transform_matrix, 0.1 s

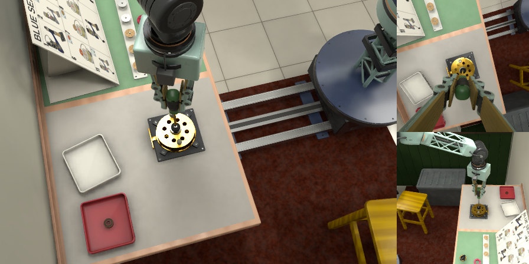R 964 283 209, 0 1 -100, -91 42 0, 29. Camera 1052 715 1050, -13 -37 -92, -96 27 3
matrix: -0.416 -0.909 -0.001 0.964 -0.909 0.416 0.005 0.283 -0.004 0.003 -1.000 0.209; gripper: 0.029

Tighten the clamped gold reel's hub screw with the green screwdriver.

matrix: -0.721 -0.693 0.000 0.964 -0.693 0.721 -0.003 0.283 0.003 -0.002 -1.000 0.206; gripper: 0.000
